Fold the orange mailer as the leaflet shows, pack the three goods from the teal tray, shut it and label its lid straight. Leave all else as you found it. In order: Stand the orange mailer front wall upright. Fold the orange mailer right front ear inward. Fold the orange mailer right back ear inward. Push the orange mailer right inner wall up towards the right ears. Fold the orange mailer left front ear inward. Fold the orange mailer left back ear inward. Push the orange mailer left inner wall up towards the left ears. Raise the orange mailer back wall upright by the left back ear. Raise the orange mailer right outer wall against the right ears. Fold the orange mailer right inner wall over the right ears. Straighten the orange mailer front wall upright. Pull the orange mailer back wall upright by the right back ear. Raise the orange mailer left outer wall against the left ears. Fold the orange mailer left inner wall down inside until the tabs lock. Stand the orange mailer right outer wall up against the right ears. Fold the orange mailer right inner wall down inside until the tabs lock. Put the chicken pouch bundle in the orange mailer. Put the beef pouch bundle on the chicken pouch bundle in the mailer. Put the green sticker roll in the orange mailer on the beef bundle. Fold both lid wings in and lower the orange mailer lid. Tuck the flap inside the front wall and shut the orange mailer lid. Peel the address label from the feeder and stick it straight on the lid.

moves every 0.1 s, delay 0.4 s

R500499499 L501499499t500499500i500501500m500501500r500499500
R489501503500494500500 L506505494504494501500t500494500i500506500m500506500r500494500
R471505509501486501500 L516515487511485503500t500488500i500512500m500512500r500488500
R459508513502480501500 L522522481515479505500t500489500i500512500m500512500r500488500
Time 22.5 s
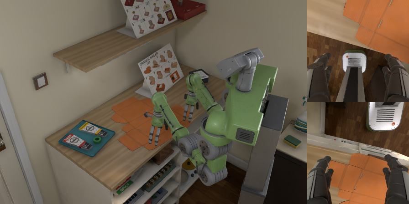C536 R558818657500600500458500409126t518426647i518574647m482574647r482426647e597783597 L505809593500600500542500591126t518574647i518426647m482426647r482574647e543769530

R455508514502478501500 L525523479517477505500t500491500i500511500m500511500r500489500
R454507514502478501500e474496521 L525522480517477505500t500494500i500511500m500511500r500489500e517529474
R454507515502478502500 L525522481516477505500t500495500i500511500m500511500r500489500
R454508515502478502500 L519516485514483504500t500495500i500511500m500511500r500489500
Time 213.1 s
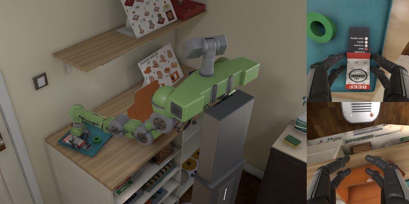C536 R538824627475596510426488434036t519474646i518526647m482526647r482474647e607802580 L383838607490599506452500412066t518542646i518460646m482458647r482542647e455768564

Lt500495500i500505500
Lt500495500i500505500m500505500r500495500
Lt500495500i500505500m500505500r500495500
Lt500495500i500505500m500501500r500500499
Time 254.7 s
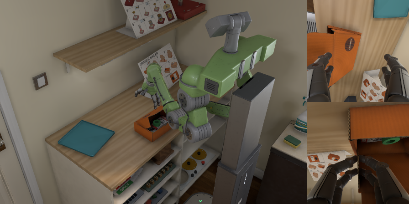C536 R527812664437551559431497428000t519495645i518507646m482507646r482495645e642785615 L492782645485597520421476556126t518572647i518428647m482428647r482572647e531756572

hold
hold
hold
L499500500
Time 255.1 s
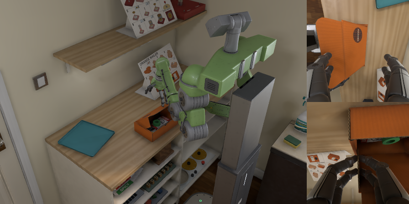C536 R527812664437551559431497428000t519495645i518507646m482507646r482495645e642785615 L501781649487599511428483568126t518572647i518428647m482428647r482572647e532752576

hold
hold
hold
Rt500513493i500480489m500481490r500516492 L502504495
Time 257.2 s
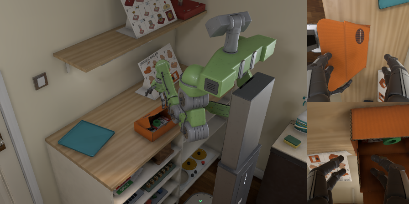C536 R528812664438552559430498429068t519458647i518542647m482542646r482459646e643784615 L501784647487599511428483567126t518572647i518428646m482428646r482572647e533754573

R518491497502505498500
R520496509504509496500
R525500523507513493500 L501502498
R528503534508515491500 L503504497500500499500
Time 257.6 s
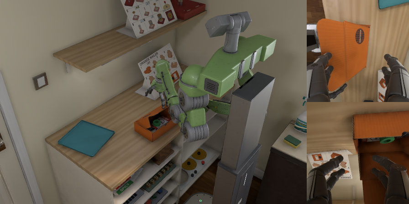C536 R534807658439551560429498429069t519457647i518543647m482543646r482458646e650780621 L502784647487599511428483567126t518572647i518429647m482428646r482572647e533754573

R519512544507509491500 L503506496499500499500
R505521551505501493500 L503506496
R490526553504496494500 L505510494499500499500
R478524550503495494500 L507515492498500498500i500498500
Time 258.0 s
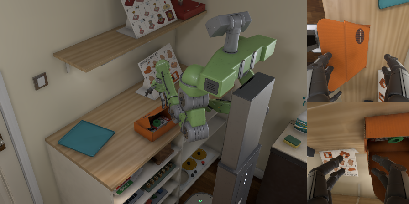C536 R544806665451551571421508440070t519457647i518543647m482543646r482458646e651780620 L502784646487599511428483567126t518572647i518428647m482428646r482572647e533754573

R465513542495496493500 L507520492498500497500
R453501533483498492500 L506521493498500497500i500498499
R444491525474498491500 L506521493497499497500
R440488521471498491500 L506521493497500497500
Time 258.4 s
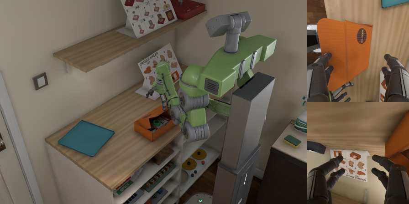C536 R544814686457550575421520442070t519457647i518543647m482543646r482458646e637785604 L504788645489599509427486567126t518572647i518429647m482428646r482572647e534756572

R445492514471498490500 L506521494498500497500
R452499506471497488500 L506521494498500498500i500498499
R456510493471496487500 L506521494498500498500
R456521482471495487500 L505522495498500498500
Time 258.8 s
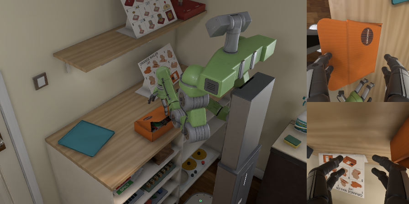C536 R524816698462572558425514435070t519457647i518543647m482543646r482458646e604791623 L507797642494600505426492567126t518572647i518429647m482428646r482572647e535760570

R457533469471494487500 L504522495498500498500
R459540461472495487500 L503522496499500498500i500501501
R472531462481497491500 L502521497499500498500
R487513469492499497500 L502520497
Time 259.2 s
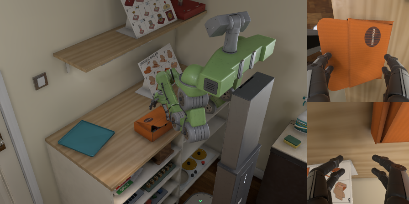C536 R504818698476594523430499429070t519457647i518543647m482543646r482458646e576781643 L509806640497600502426497568126t518572647i518427646m482428646r482572647e535764568

R497503480 L503513497m500500501
L503505498501500501500
R502499498 Li500502501
Li500502500
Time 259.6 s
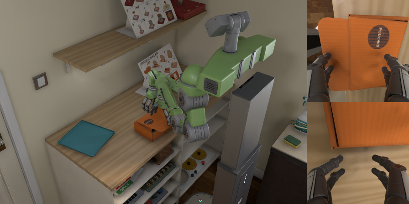C536 R490831685491599491433487427070t519457647i518543647m482543646r482458646e562772649 L510814639500600500426500568126t518572647i518426646m482428646r482572647e535767568

Li500501500
R501500499 L500504498
R502499497 L501507495
R502499495 L502510494503500503500m500501500
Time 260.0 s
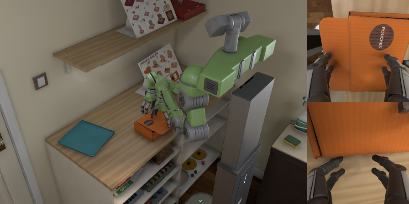C536 R490831680490599490433486427070t519457647i518543647m482543646r482458646e562774647 L510817639500600500426500568126t518572647i518428647m482428647r482572647e536769567

R502499495 L502509495506500507500
R503500495 L502509497509500509500
R503499495 L502509498510500510500
R502499495 L501510498510500511500
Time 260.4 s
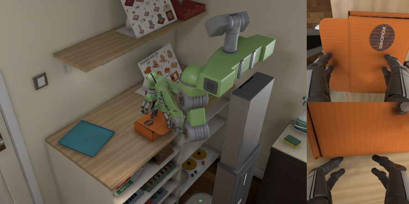C536 R490832679490599490433486427070t519457647i518543647m482543646r482458646e563774646 L510819638500600500426500567126t518572647i518429647m482427647r482572647e536770565

R501500496 L500511499509500510500m500502500
L500510499509500509500r500500499
R501500499 L501508498508500509500t501500499
L503508496508500509500
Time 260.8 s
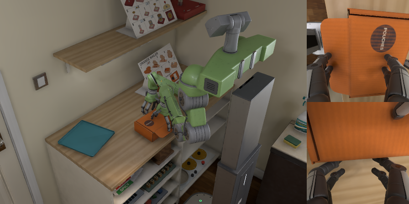C536 R491831678490599490433486427070t519457647i518543647m482543646r482458646e563775645 L511822637488599512427483566126t518572647i518428646m482427646r482572647e540776556

L504508495509500509500m500501501
L502508498509500510500
L499507501509500510500
L495501505t500500501
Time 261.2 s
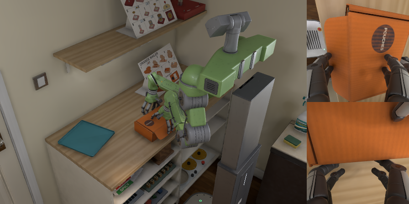C536 R491832677490599490433486427070t519457647i518543647m482543646r482458646e564775645 L511825637476594522430467564126t518572646i518428646m482428646r482572646e543779548

L493494507501501501500m500505502
Rt499500500 L492489509497500497500
L492485509495500494500i500506502m500508503
L491484509493500492500i500507503
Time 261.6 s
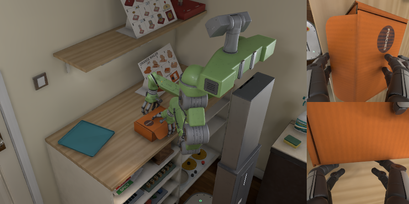C536 R491832677490599490433486427070t519457647i518543647m482543646r482458646e564775645 L511828637465588532435453559126t519572646i518426646m482425645r482572646e544781541

L491484509491500491500i500507503m500509504
L490484510490500490500i500507503m500509504
Ri500501500 L490484511489500489500
L489487511489499489500i500506502m500508503
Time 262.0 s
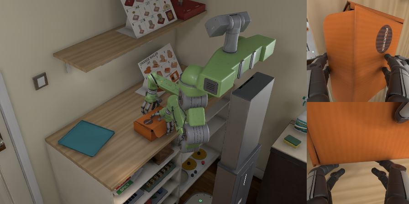C536 R490832677490599490432486428069t518457647i518543647m482543646r482458646e564775645 L508824639471592527433460562126t519572647i518425645m482424645r482572646e542779550

Rt501500500 L489491511490499489500t499499500m500507502
Ri500502500 L492495508494500492500i500504501
Lr500500501
L499498500i500502501m500504501
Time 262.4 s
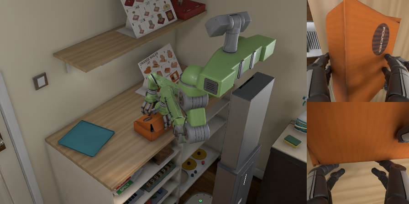C536 R491832677490599490432486428069t518457647i518542647m482543646r482458646e564775645 L505820642483598515429478566126t519572647i518428647m482428647r482572646e538775561

R502499498500499500500 Li500501500
Lt500499500i500500499m500502500r500499500
R501500498
Lm500501500r500499500
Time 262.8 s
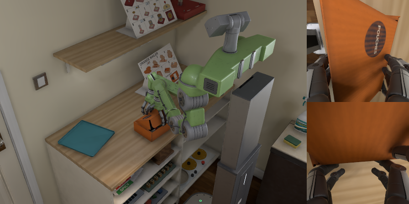C536 R491832677490599490433486427070t519457647i518543647m482543646r482458646e564775645 L502818645495600505427492568125t518572647i518431648m482431648r482573646e533770571

Ri500501499 L499497501500500501500i500499500m500499500r500494500
L498495502501500502500m500499500r500488500
L498495502502500503500r500489500
Ri500502500 L499496501502500502500r500489500
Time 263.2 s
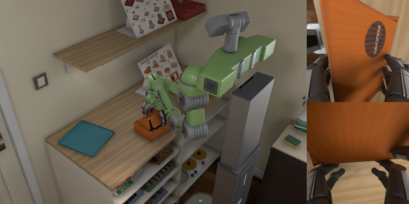C536 R491832677491599490433486427070t519457647i518543647m482543646r482458646e564775645 L502818645494600506427492568126t518572647i518430647m482429647r482572647e533770571

L500497500502500502500i500502501r500489500
L500497500502499502500t500490503i500516505m500516505r500489502
L500498499502499502500t500478504i500534506m500534506r500474501
L500498500502500502500t500468503i500550503m500550504r500459497
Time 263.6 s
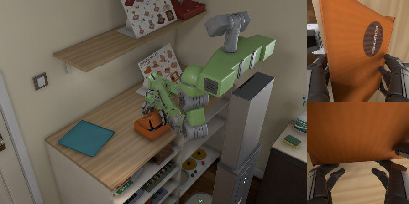C536 R491832677491599490433486427069t519457647i518542646m482543646r482458646e564775645 L501817646492599507427489568126t518571647i518427646m482426646r482561647e534770570

L501498499502500502500t500475501i500542499m500543500r500460495
Ri500499500 L502499498501500501500t500479497i500530494m500530495r500461491
L503502496501500501500t500488498i500510497m500511497r500471494
L504502496501500502500t500499499i500490500m500491500r500485498
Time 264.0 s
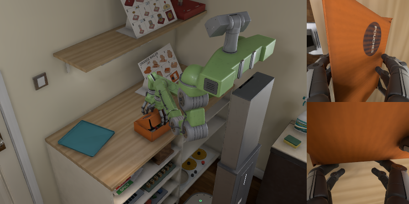C536 R491832677491599490433486427071t519457647i518544646m482543646r482458646e564775645 L501816646489599510427485567094t518556650i518445651m482444651r482550648e534771569

R500499500 L504503495501500502500t500510499i500477501m500478501r500498500
L504502496502500503500t500515499i500475500m500475500r500505500
L504500496503500504500t500519498i500481498m500481497r500507499
L504499496503500504500t500497498i500498496m500500496r500509499
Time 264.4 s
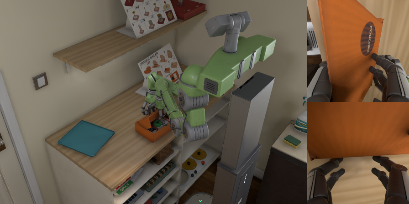C536 R491832677491599490433486427070t519457647i518543646m482543646r482458646e564775645 L501814646485598515428479566048t518539649i518475648m482474649r482535647e536772566

L502500498499500499500t500497498i500499496m500501496r500512499
L500503500493500493500i500501497m500502497r500508500
L498504501491500491500r500505500
L499505501493500492500
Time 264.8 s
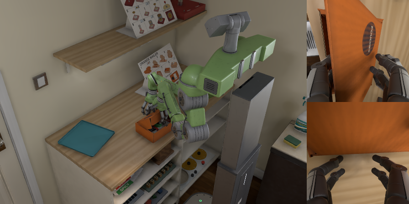C536 R491832677491599490433486427070t519457647i518543646m482543646r482458646e564775645 L502815645479596519429472565092t518556648i518448648m482447648r482541647e538774561

L500507499495500494500t501498501m500502500
L501508498495500495500t501496501i500501501r500498501
L502509498495500495500i500502501m500504501r500496501
L502511498495500495500t500494501
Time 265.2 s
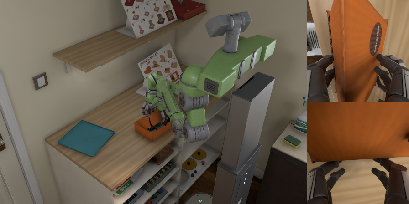C536 R491832677491599490433486427070t519457647i518543646m482543646r482458646e564775645 L502815645487598512427482566089t518553646i518448645m482447645r482553646e535771568

L502513498t500493501i500503501m500505501r500494501
L502515497495500494500t500492501i500504501m500506501r500493501
Lt500491501r500493501
L502514497t500491502i500504501r500492502
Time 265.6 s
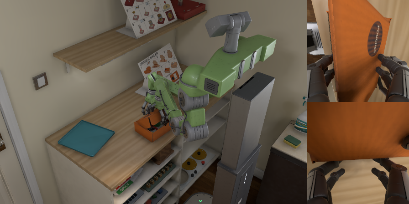C536 R491831677490599490433486427070t519457647i518543646m482543646r482458646e564775645 L502816645490599508427487567092t519555646i518447646m482447645r482555646e534770570

L503514496494500494500t500490502m500506501
L503514496r500492502
Lt499490502i500503500r500491502
hold
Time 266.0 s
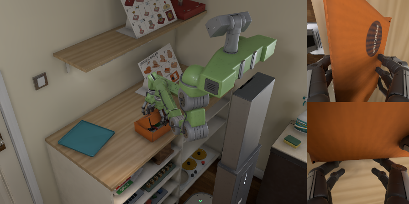C536 R491832677490599490433486427070t519457647i518543646m482543646r482458646e563775645 L502816646491599508427487567089t519554646i518449646m482448646r482554646e534770570

Lt499489502r500491502
Lr500491502
L504513496495500494500t500494502i500498500m500500501r500496502
R501500499 L503508497498500497500t500501503i500491500m500493501r500503502
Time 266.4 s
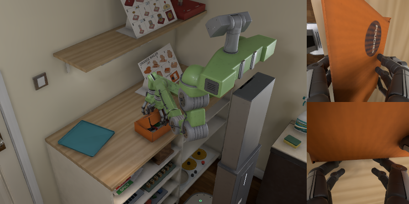C536 R491832677490599490433486427070t519457647i518543646m482543646r482458646e563775645 L501816646490599508427488567087t519552646i518449647m482449647r482553646e534770571

R502500499 L503503498501500500500t500506503i500483499m500485500r500511502
R503499499 L503499498502500501500t500512502i500480499m500483499r500515501
R503499498 L504495497502500501500t500513500i500488499m500485499r500513500
R503499498 L505494496501500501500t500511498i500497500m500491499r500507499
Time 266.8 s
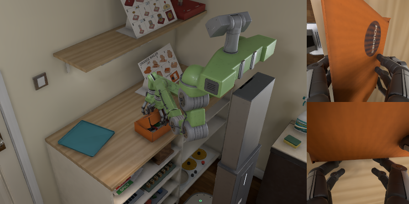C536 R491832677490599490433486427070t519457647i518543646m482543646r482458646e564775645 L501816646490599509427487567088t518552647i518448647m482447647r482553647e534771570

R503499497 L506496495501500501500t500505497r500502498
L506497494t500501498i500503501m500501500
L505498494m500505500r500500499
L505499494m500505501
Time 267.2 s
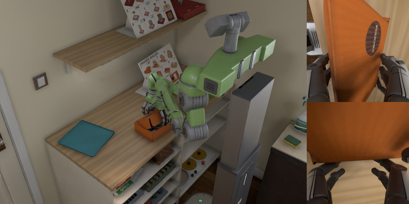C536 R492832677491599490433486427070t519457647i518543646m482543646r482458646e565776645 L502815645486598512428482566122t518567649i518428646m482426646r482569648e536772566

L506498495i500502500m500504500
R501499499i500500501 L506497495i500501500
L506498494499500499500
L505498495i500499500
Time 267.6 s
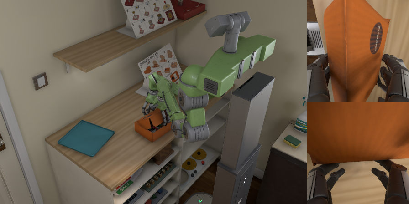C536 R492832676491599490433486427070t519457647i518543646m482543646r482458646e565776644 L504814643486598513428481566123t518569647i518430647m482428646r482569647e537772564

L505499495
L503499497
hold
Ri500500499
